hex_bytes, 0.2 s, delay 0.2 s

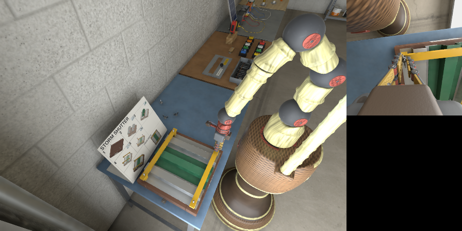R 232 929 570, 0 100 0, -55 0 -84, 13. Base. Camera 1834, -2 75 66, 100 3 0

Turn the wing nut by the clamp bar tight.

7FC8058027F97FDD9CED7800800800
